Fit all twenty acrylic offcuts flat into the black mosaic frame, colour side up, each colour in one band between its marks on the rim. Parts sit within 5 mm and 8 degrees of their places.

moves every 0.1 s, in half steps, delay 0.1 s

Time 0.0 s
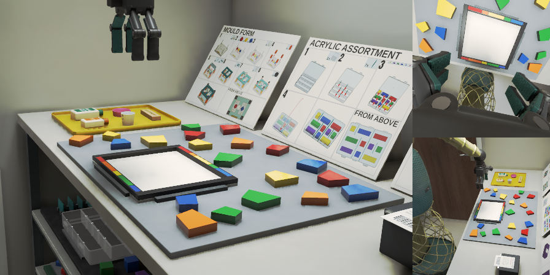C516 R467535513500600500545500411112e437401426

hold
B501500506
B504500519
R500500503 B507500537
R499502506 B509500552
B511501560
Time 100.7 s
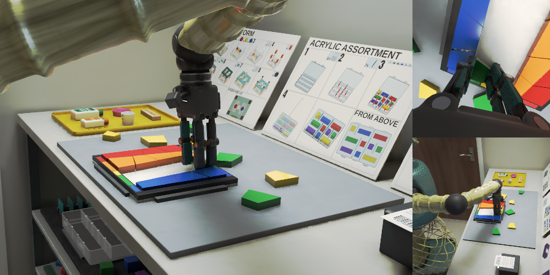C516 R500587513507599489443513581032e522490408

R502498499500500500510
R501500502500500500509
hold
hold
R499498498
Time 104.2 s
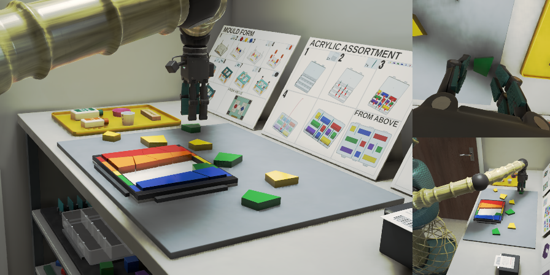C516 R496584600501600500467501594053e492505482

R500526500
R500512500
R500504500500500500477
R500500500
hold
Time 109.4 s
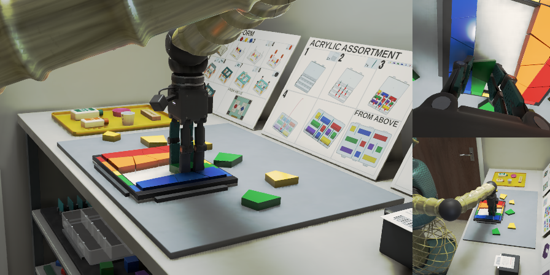C516 R494586507500600499457501590040e523490397

R500500500500500500509
R500500500
hold
R500498500
R500486500
R501472497e498494490
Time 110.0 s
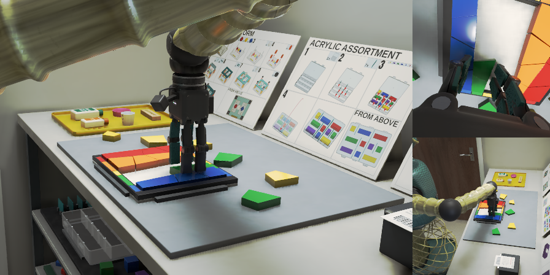C516 R494586507500600500457500590049e523490397

R511462486500498500500e497494473
R529460472500496500523e497496453
R551472452500492500500e499508433
R567488434498488501500e501520417
R581498421498486501500e500528404
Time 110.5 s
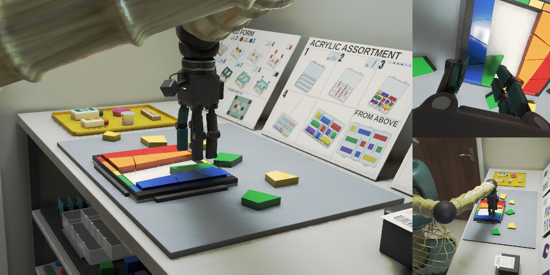C516 R501578501500600500454500589067e522490387

R587500419499486498500e495530404
R580506424499488498500e494534415
R569514433497490499500e493532429
R551520452499492498500
R533520470499494498500
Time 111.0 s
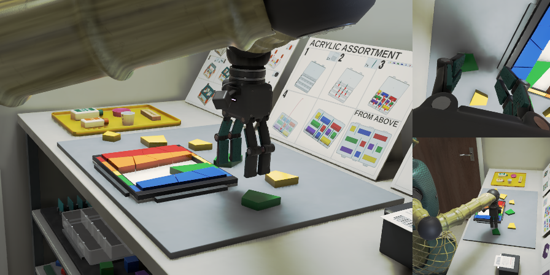C516 R522579480499600499444500583072e521498363

R513512486
R503504497
hold
hold
R499520503
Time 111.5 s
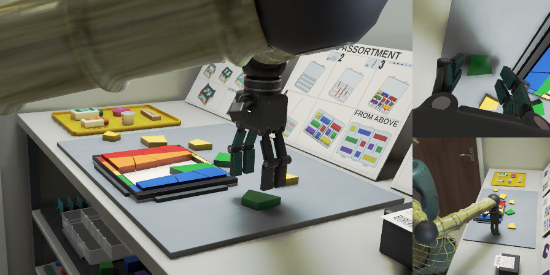C516 R526582476500600499442501581072e521501358

R498538505
R498538505
R498526501501500502500
hold
R500502500500500500478
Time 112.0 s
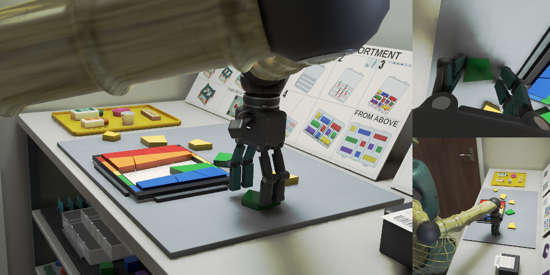C516 R526590476499600499442500581072e522502360

hold
R500500500
hold
hold
hold
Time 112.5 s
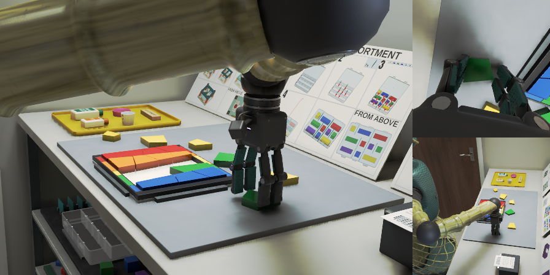C516 R526590476499600499442500581059e522502360

R498480501e499500498
R496462502500502500500e497494493
R488454507500512500500e496484500
R478454514499526498500e497480508
R464460522501546497500e496472517
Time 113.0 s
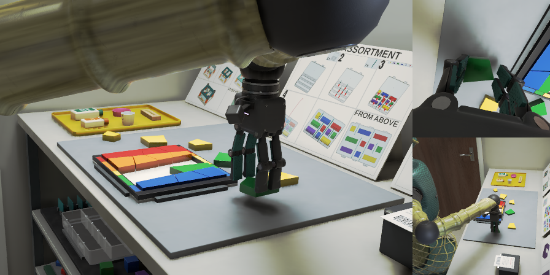C516 R525582477500600499447500585059e521501360

R451468528501562497500e497464528
R443478534501574497500e498464536
R438490538503580497500e499464542
R436496539505582496500e497464549
R435498537506582498500e496464552
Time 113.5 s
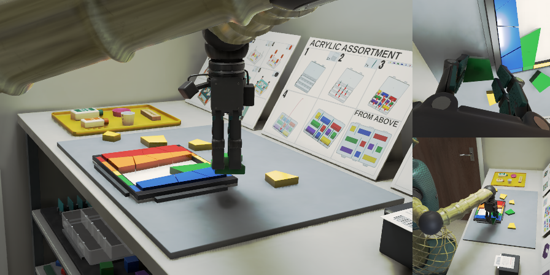C516 R511576485504600500509500600059e520492368

R435500537506582499500e495464554
R436500539506584499500e493464560
R436498539506584498500e491462560
R437500536508580499500e487462560
R443504534508574499500e487464556
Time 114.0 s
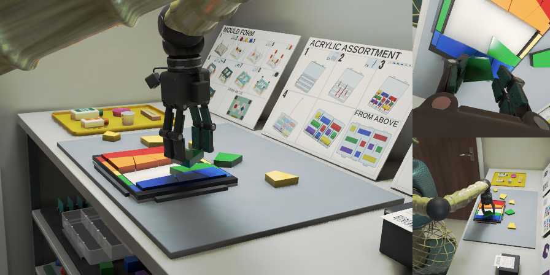C516 R493576496508600501577494564059e519482384

R452510530506564499500e489474555
R464518522504546500500e492484547
R476520515503530501500e498494531
R489512505503516501500
R496504502
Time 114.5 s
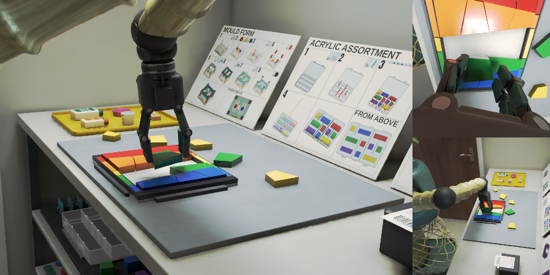C516 R483580502509600501597491523059e516475397

hold
hold
R499508498
R498520496498500501500
R499530498
R502532499
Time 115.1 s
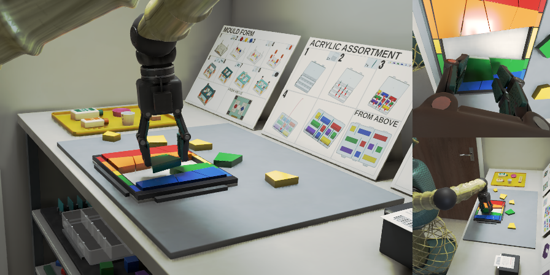C516 R483582502509600501597491522059e516476398

R506522499
R508510499
R506504499
R502502499500500500510
R500500500499500498508
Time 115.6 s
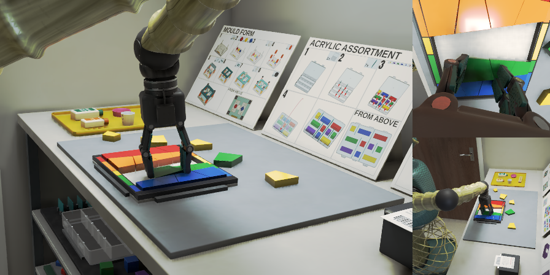C516 R485588501509600501597491522059e517478399

hold
R500498500500500500500
Re503508497
R504500500
R508502503
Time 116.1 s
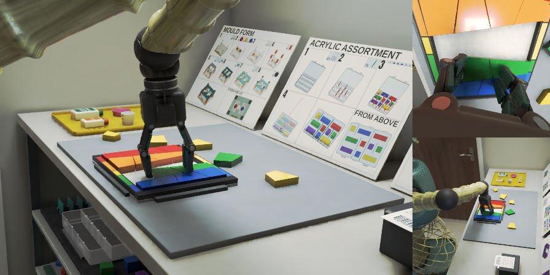C516 R485587501509600501597491522067e517478399

R506500504
R501496502
R496486500
R496472502500502500500
R508462514501510502500
